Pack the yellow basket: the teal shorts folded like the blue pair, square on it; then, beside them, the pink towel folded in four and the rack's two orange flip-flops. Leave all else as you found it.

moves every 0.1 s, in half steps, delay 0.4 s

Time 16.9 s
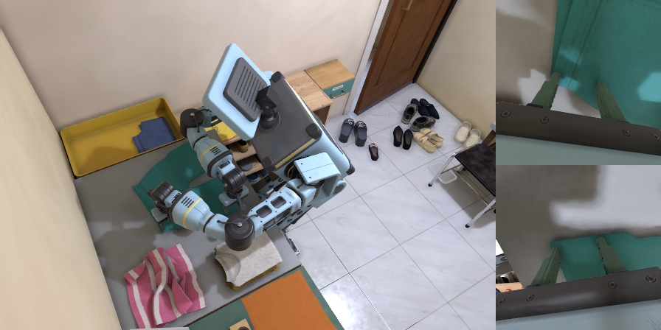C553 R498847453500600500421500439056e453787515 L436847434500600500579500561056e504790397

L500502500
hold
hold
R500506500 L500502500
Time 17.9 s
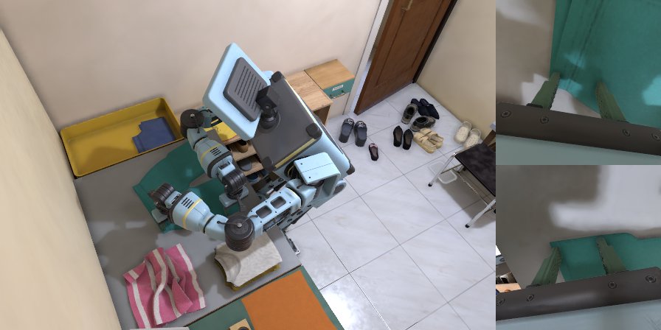C553 R498849453500600500421500439056e453787515 L436849434500600500579500561056e504791397

hold
L500504500
L500506500
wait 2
R500506500500500500494 L500506500500500500494
hold
L500504500501500498494
hold
R500506500500500500494 L498506499500500500493
hold
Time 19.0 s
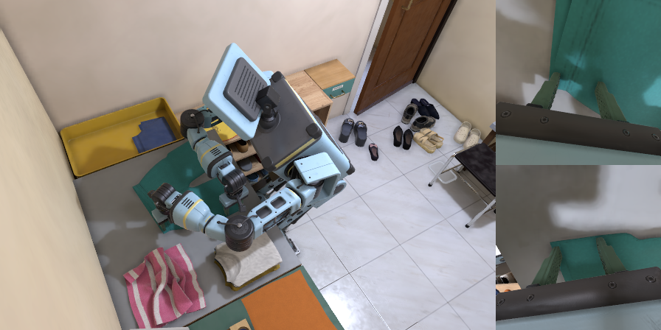C553 R498849453500600500421500439050e453788515 L436850434499600500579500561056e504792397

hold
hold
R499506502500500500493 L501504498501500498494
hold
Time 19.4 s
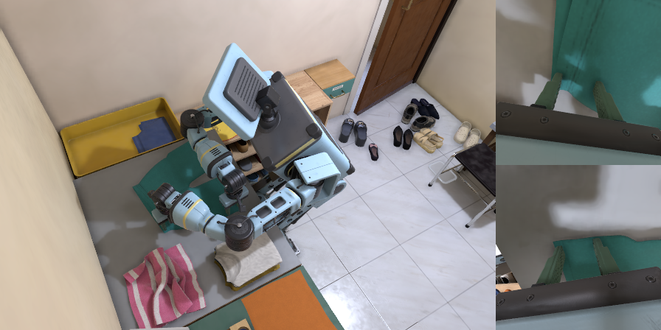C553 R498849453500600500421500439045e453788515 L436850434500600500579500561045e504792397

hold
L500506500
R498506499499500502494 L500506500500500500495
hold
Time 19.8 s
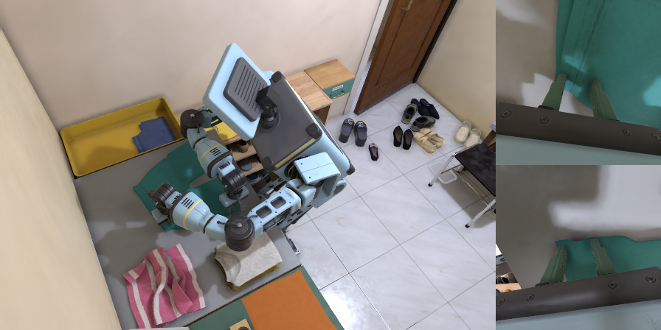C553 R498849453500600500421500439038e453788515 L436850434500600500579500561038e504792397

hold
hold
R500506500502500501494 L500506500500500500493
hold
R498506499500500500500
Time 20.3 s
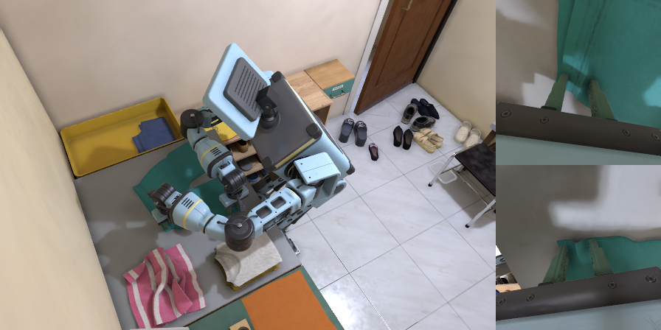C553 R498849453500600500421500439033e453788515 L436850434500600500579500561034e504792397

hold
R499506502500500500494 L501506498501500498494
hold
hold
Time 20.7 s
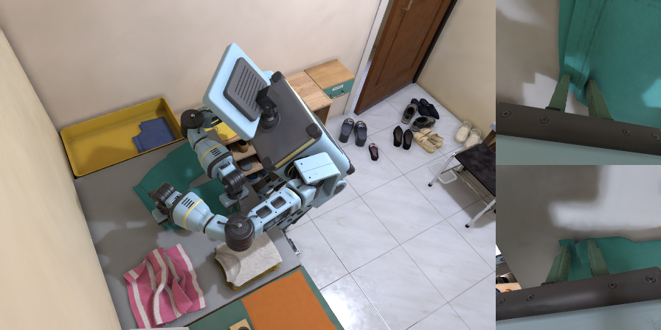C553 R498849453500600501420500439027e453788514 L436850434499600500579501561027e504792397

hold
R500506500500500500494 L500506500500500500494
hold
hold
hold
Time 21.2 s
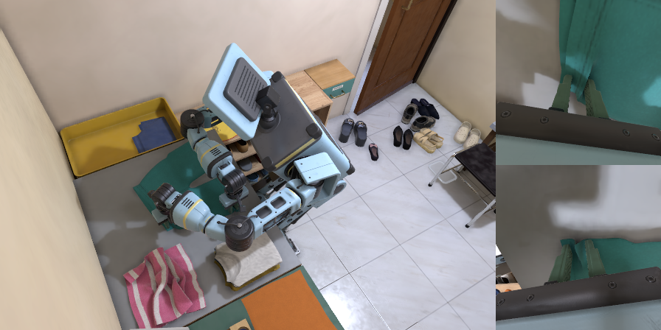C553 R498849453500600500420500439022e453788515 L436850434500600500579500561022e504792397

R500506500500500500493 L501506498501500498493
hold
hold
hold
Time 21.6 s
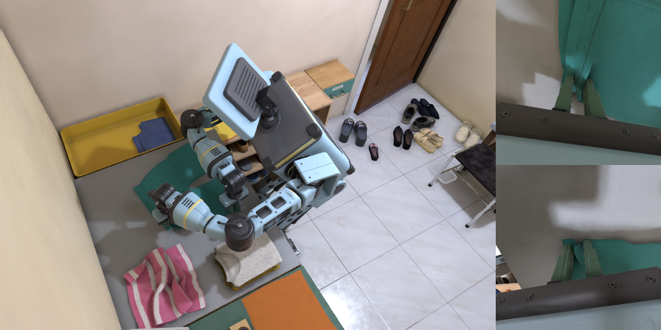C553 R498849453500600500420500440017e453788515 L436850434499600500580500561017e504792397

R500506500500498500495 L498506499498500499495
hold
hold
hold
L499506497500500500495
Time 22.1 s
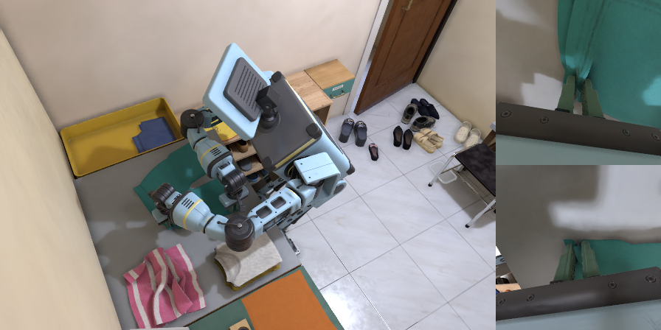C553 R498849453500600500420500440012e453788515 L436850434500600501580500561012e504792397

R502504501
hold
hold
hold
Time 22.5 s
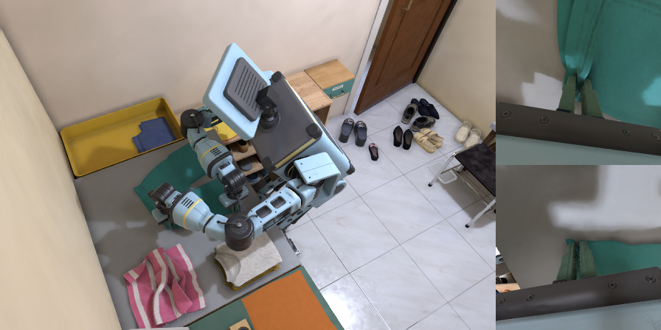C553 R498849453500600500421500439007e453788515 L436850434500600500580500561010e504792397

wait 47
R500486504 L496492500
R496466507 L495478502
R496456507 L494468504
R498454508 L494466504
R493450514497500496500e490470520 L492468507
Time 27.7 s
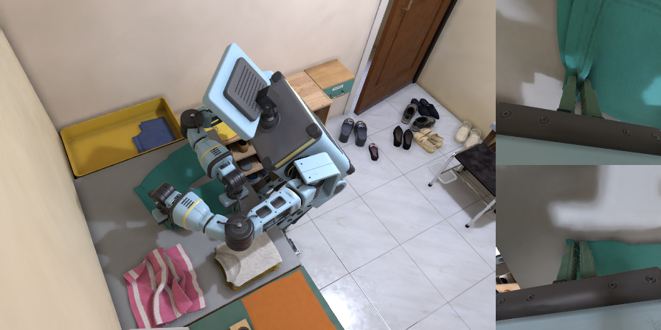C553 R498848453499600500421500439006e453787515 L436849434500600500580500560009e504792397

R486446522495500493500 L490468511498500499500
R483444525493500492500 L486468513496500498500
R483448525494500495500 L486472513495500497500
R483446525494500495500 L487470512
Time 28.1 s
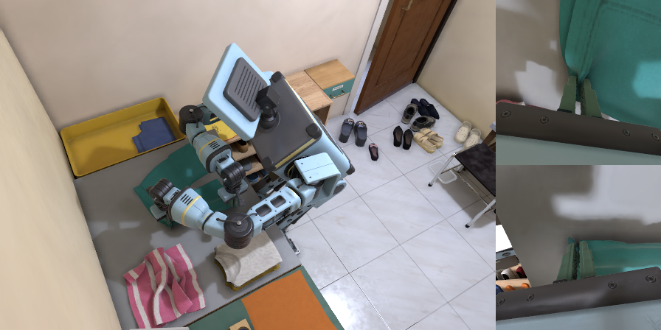C553 R496839455499600500421499439006e452783516 L435843435501600500580499561009e503789398

R483448525495500493500 L489470512496500500500
R477454531492500494500 L487476512496500498500
R475462536492500494500 L486480515496500498500
R471466539495500493500 L486482515
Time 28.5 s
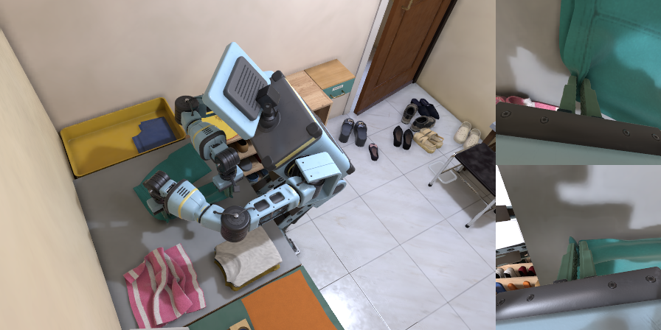C553 R492827460504600494421499439006e447778525 L433837438503600497580499560009e500786402

R471466539495500493500 L486484515497500501500
R469464538494500495500e482492562 L486484513496500498500
R472468537494500495500 L486484513e486488527
R484480523 L491490509e492490516
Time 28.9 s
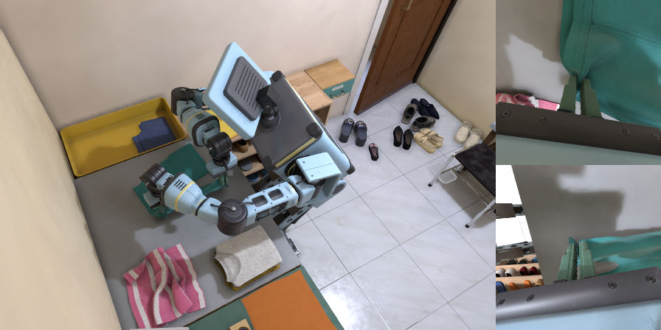C553 R487818467508599488421499439006e442776535 L431832441504600495580499560009e497783407

Le497492505
R500500500
hold
hold
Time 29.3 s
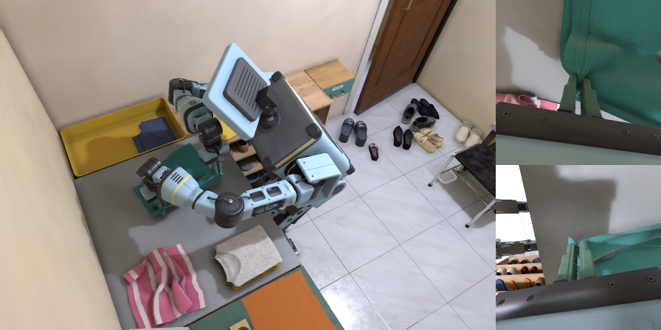C553 R481812474512598484421500439006e438775548 L428830444506600494580499560009e494781413

B501498497
B505492488
B511483476
B516477467
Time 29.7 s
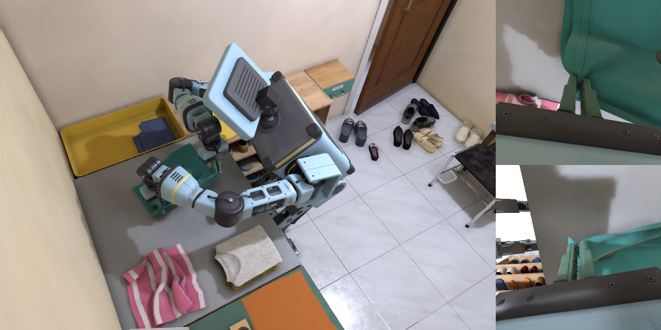C553 R481811475512598484421500439006e438775549 L428829444505600494580500561009e494780413

L495504504498500499500 B517476466
B514480472
B507489485
hold
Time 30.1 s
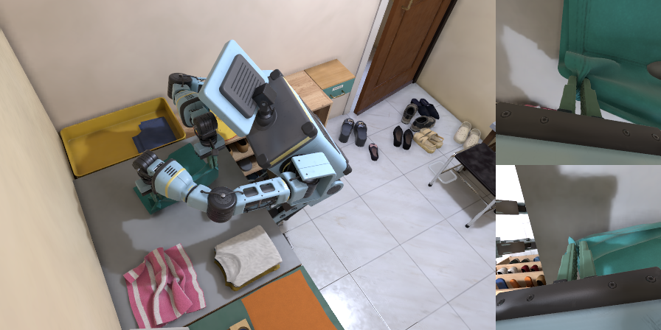C553 R474811482511598483418500443006e436775556 L420829453505600494582500557009e487780418

hold
hold
hold
hold
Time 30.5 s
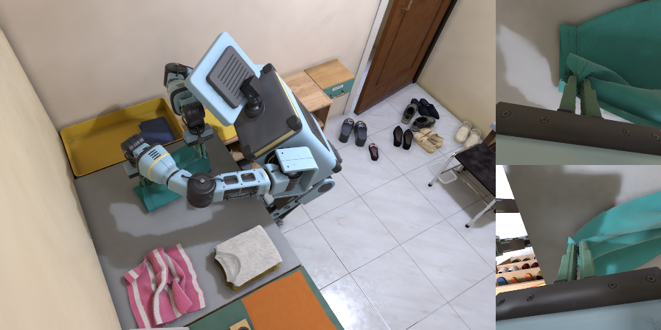C553 R464811494510598482414500449006e431775572 L408829469505600492586499551009e470780431

hold
hold
R500500500 L500500500
R498502504
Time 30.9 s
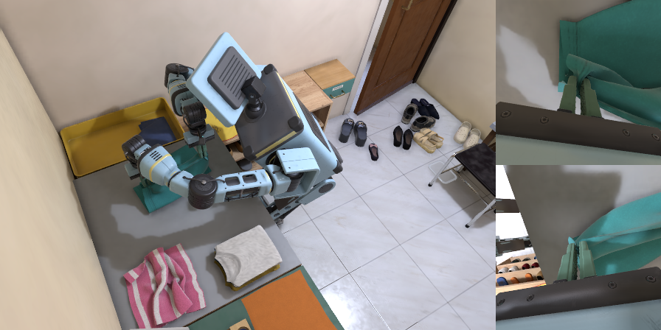C553 R465811493510598483414500449006e431775571 L409829468505600493586500551009e471780430

R485506521496496498500 L495504504498496499500
R473512540494492495500 L493510510496492498500
R466516550492490494500 L490512515496490498500
R465516552492488494500 L491510513496488498500
R466514550492488494500 L492510512496490498500
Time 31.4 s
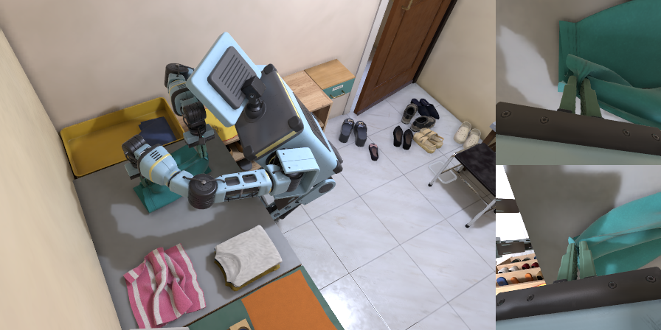C553 R465811493510598483414500449006e431775572 L409829468505600493586500551009e471780430

R467516548492490494500 L492512512495490497500
R467526546494494495500 L493512510
R468538544494498495500e513532567 L493512510496498498500
R471544544495500493500 L493514510496500498500
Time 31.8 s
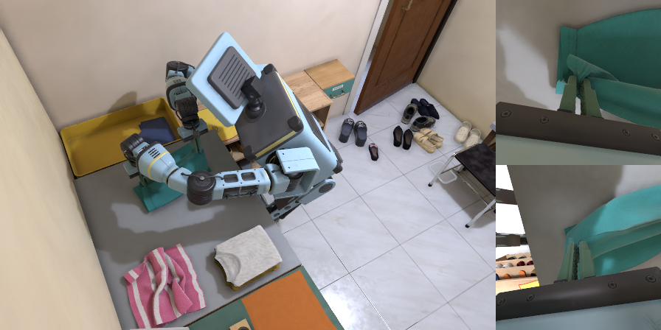C553 R458814503515596478418500443005e430783586 L407831471507599491582499557008e469781435

R470544545494500495500 L494514512495500497500
R468544544492500494500 L493514510
R470540541494502495500 L494512508496500498500
R483524525 L495508504
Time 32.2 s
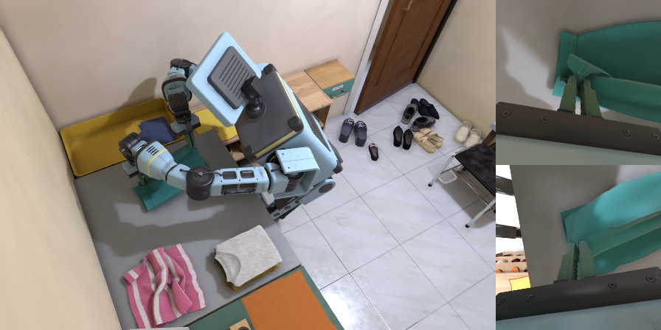C553 R451820513520594473421500439005e431791601 L406834473509599488579500561009e468782441

R495508509500500500500
hold
hold
R500498500501500498500
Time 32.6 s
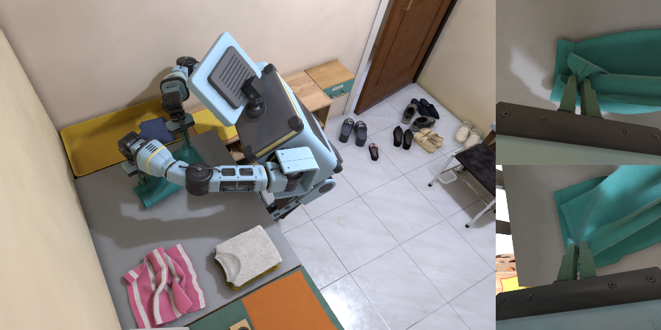C553 R444829522524592468421500439006e436798614 L404837475511598486579500561009e466784446

R503496499499500497500 L501498498
R511480488494500495500 L505492489496500498500
R521464477488500489500 L512482481496500495500
R525454472484500487500 L515478479496500495500
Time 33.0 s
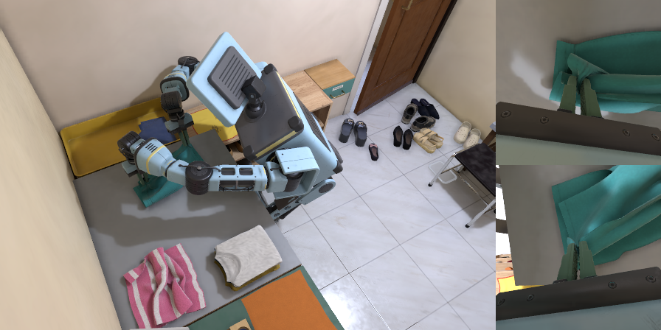C553 R443830523524591468421499439006e437799615 L404837476511598485579500561009e466784447

R525456472484500487500 L515480479495500497500
R526466471484500487500e496498494 L514486480493500496500
R526476471485500486500 L513490480494500495500
R524480470482500486500 L512492481494500495500
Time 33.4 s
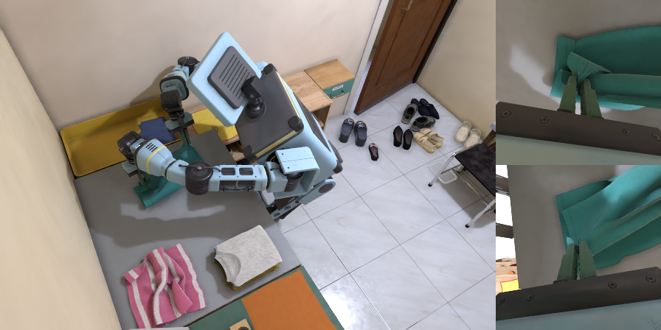C553 R445826521528589463421500439006e437799615 L406835474513598483579500561009e466783446

R523482472484500487500 L511494483495500497500
R515490483491500491500 L508496488496500498500
hold
R502498501
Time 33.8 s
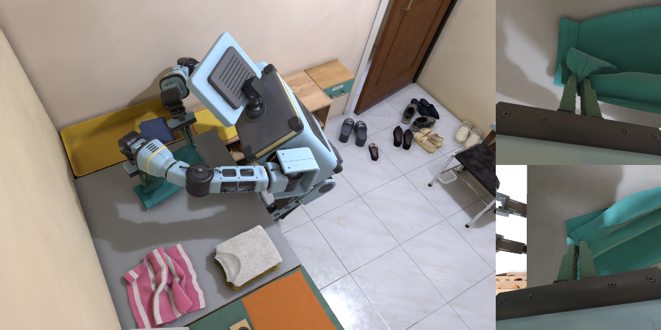C553 R451819515536581453420500439006e436799613 L409832470516597480579500561009e467782443

R502498501
hold
hold
hold
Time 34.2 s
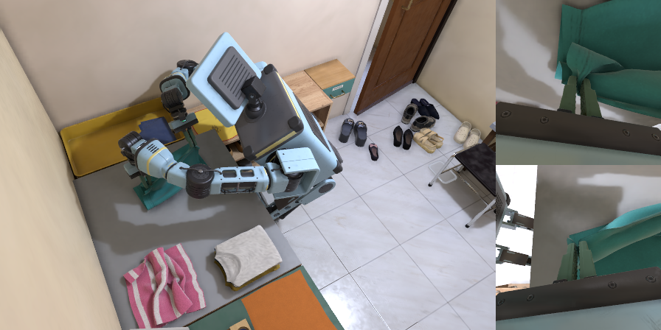C553 R453817511540574447420500440006e436802612 L410831468518596477579500561009e468781442

R511480488495498497500
R524464474490498493500
R532470463490500493500
R533484461492500494500
R522492475
R509498491
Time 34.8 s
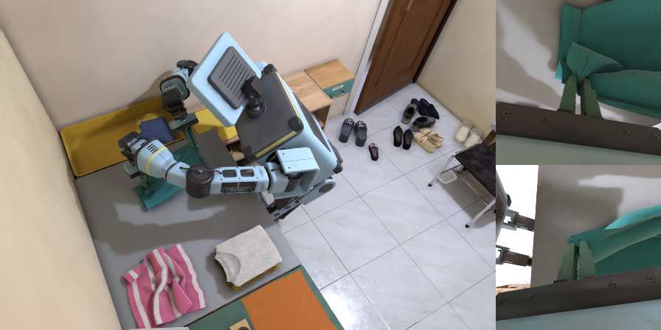C553 R454816511541574447420500439006e435801611 L410831468518596477579500561009e467781442

hold
hold
hold
hold
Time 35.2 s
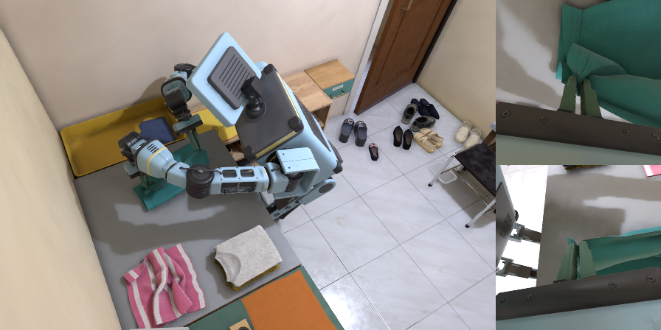C553 R460811503544569442421500439006e433802606 L410831468518596477579500561009e468781442

R498512504497500496500e505506512 L499502502498500499500
R497524505494500495500
R496530507492500494500 L498504504498502499500
R494530508494500495500 L496504503498502499500
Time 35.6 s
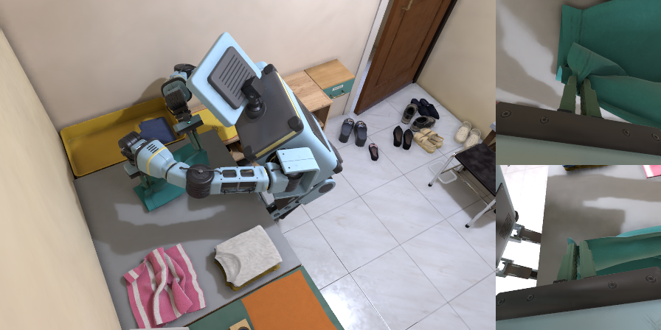C553 R461811503544568442421500439006e433802606 L410831468518596477579500561009e468781442

R487526516494500495500 L496506503498500499500
R481520524494500495500 L495506504
R478516529494500495500 L495506506498500499500
R477514531494500495500 L494506508
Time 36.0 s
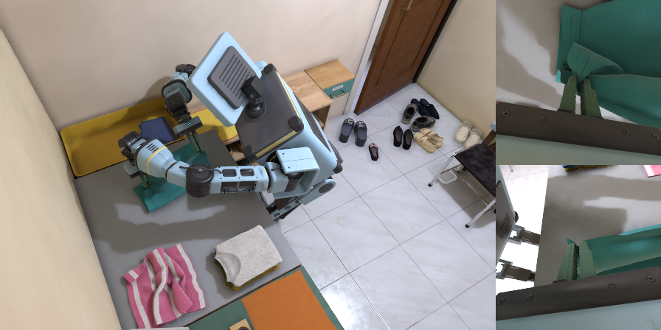C553 R460814503546565440421500439006e435805609 L410832468518595476579500561009e467781443

R477516531494500495500 L495508509498500499500
R478518529494500495500 L495508506
R479524528496500495500 L495508506498500499500
R480530526496500495500e519510525 L495510506
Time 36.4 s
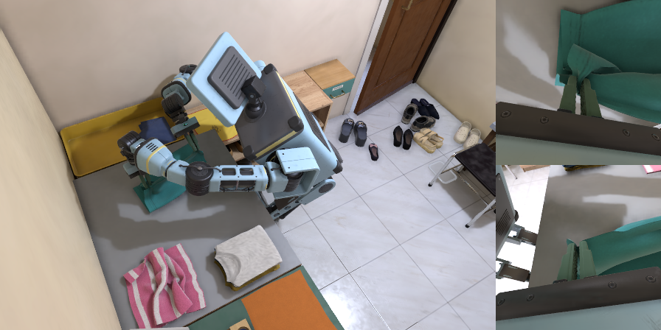C553 R456819508549560436421500439006e439811616 L409833469519595475579500561009e467782446

R481532524496498495500e517510524 L495512506498500499500
R481534524495500497500 L495512506
R481534524496500495500 L495512506498500499500
R481530524497500496500 L495510506
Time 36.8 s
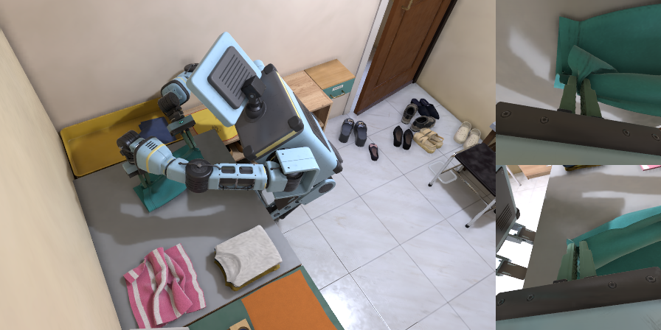C553 R451824515550555434420500440006e444814622 L408835471520595474579500561009e466783449

R490518515 L495506504
R497506505
hold
hold
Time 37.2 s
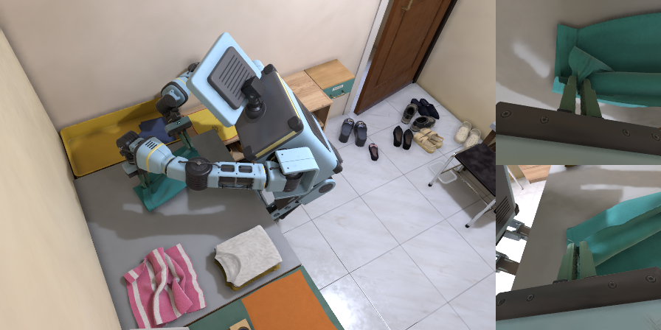C553 R447831520552551432420500439006e448817627 L407837472521594473579500561009e465785453

hold
hold
hold
hold
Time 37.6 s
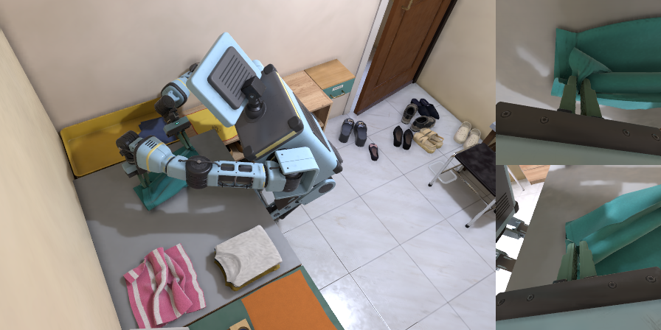C553 R446833522552550431420500439006e449818628 L407838473521594473579500561009e465786455

hold
Le497512501
hold
Le497520501
R498502504 L500500500
R492506512 L496506503
R488508519 L493506505
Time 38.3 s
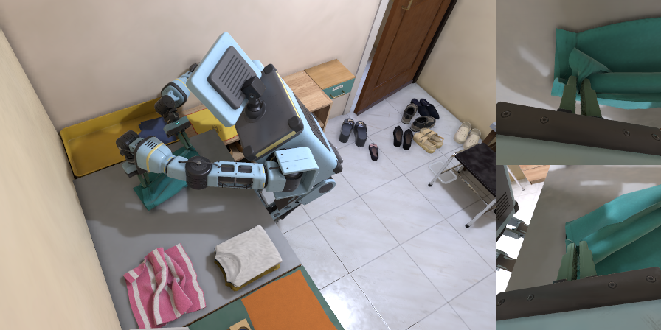C553 R446833522552550431420500439006e449818628 L406838473521594473579500561009e465787455

R486510522 L493508510
R485510521 L494506508
R483510520498500499495 L494506508
R486510518 L495506506
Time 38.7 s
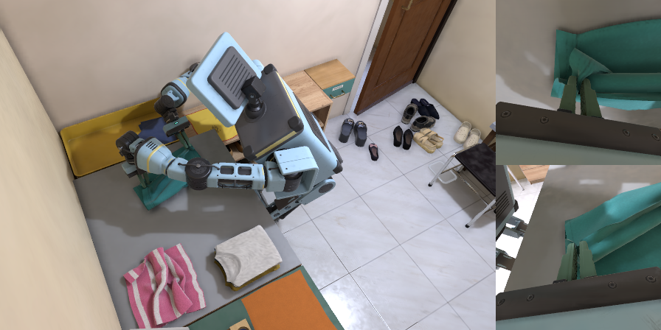C553 R444834523552550431420500439006e449818629 L406839473521594473579500561009e465790455

R494506512 L495504504
hold
hold
hold
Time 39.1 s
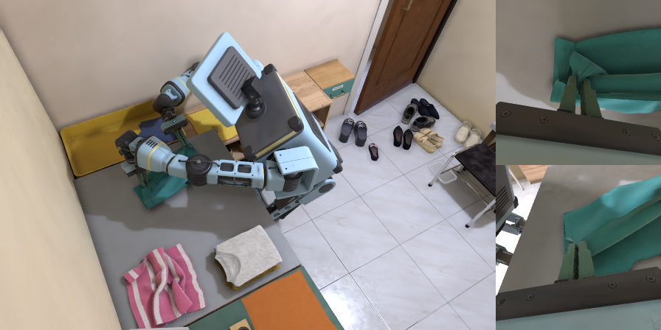C553 R441836528552550431420500440003e451818631 L405840475521594473579500561009e465790460

hold
R500500500500498500533 L501500498500500500527
hold
L500500500
hold
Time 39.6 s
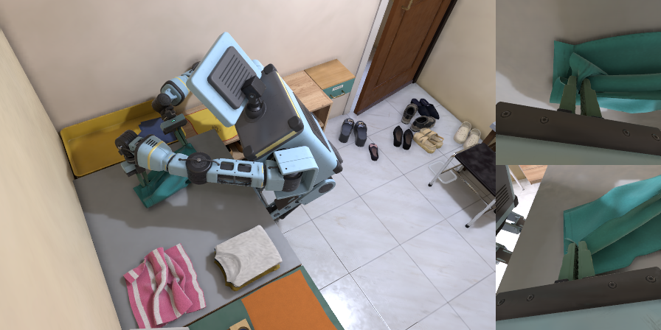C553 R441837529552550431420500440003e452818631 L404840476521594473579500561009e465790462

hold
hold
R496486503512502508504 L498486504503500504505
R490470506520502517509 L499472506508500506510
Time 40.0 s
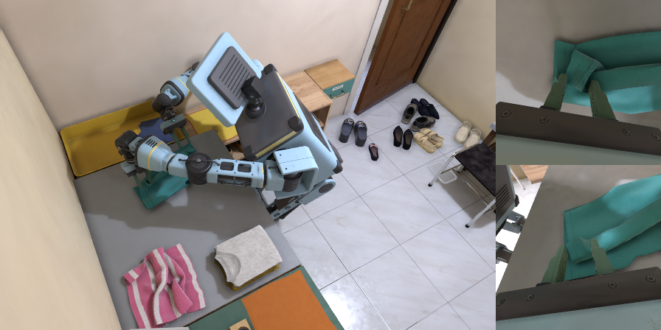C553 R440837529553550431421500439036e452818631 L404840475521594473579500561036e465790462

R487460507524500519500 L499464506510500507500
R487462507525498517505 L499466506510500507504
R487462509526500520500e475456483 L498466508510500507500
R489464508524500519500e479458485 L497468505510500507500
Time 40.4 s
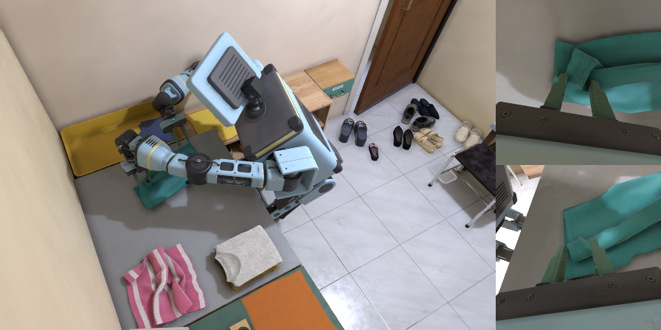C553 R440835529550556434420500440044e451817631 L404838476519595475579500561042e465790461

R494478504514500512500e486474488 L498480504
R497494501 L499494502
R499500502
hold
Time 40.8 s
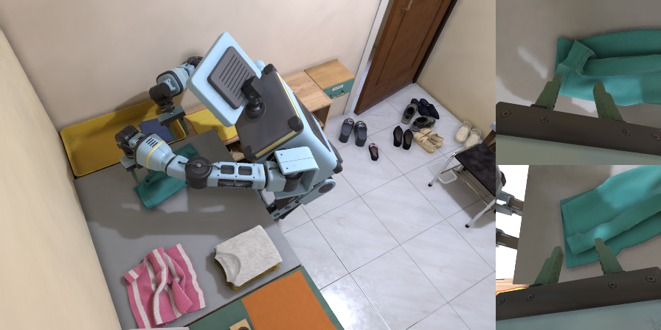C553 R437826531541573446420500439050e446808628 L404831477514597482579500561050e465786454

R501500498500500500510 L504498497502500501503
R501504489505500503500 L517494488504500505500
R501506480512500508500 L534490477510500507500e518494404
R501506476514500512510 L545490469512500508500e525484394
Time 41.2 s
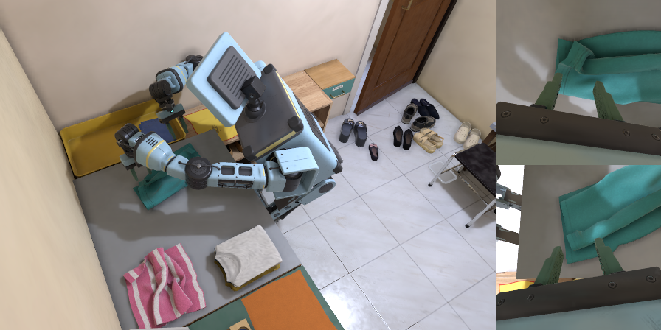C553 R436825531539577449420500439050e444805627 L404829478513598483579500561050e465785453

R500508473518500514500 L554486465513500509500e536486390
R500510469521500515500 L565484461517500511500
R500510464522500518510 L572480456520500513503
R501510462524500519500 L576480451520500513500
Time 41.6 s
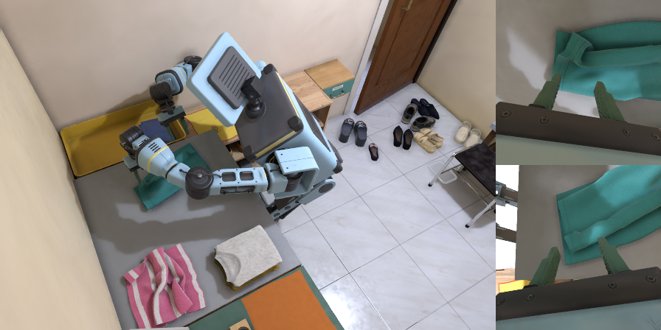C553 R437825528535581453420500440067e442804624 L409828474509599488579501561053e467785442

R504514457526500520506 L575486458519500512500
R508522445526500520500 L574498470513500509500
R509528437524500519507 L573506481512500508500e559514436
R510528436524500519500 L572508483510500507500e561512441
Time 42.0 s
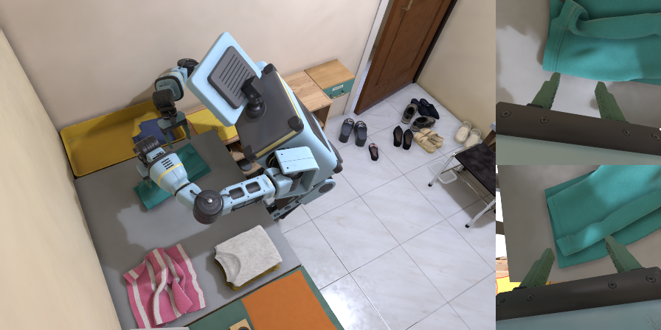C553 R437827521525591467420500439080e436801614 L423824466499600500579500561056e477784417

R511528438524500519506 L572508483511500505500e564516445
R511526438524500519500 L572508483511500505500e566514450
R508520450519500516500 L556506486507500504500
L526502493504502502500
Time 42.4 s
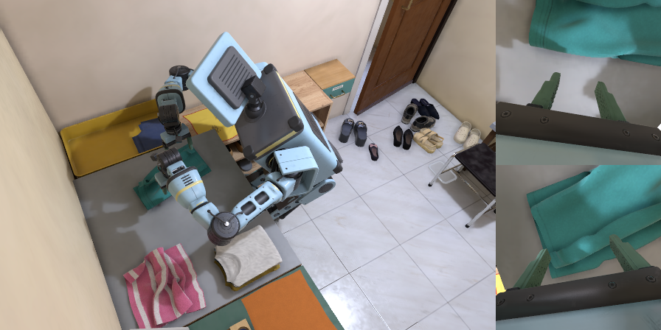C553 R438833509512598485420500439093e430797595 L439823460491599510579501561056e491788399

R499502497
L498500504
hold
R503508499
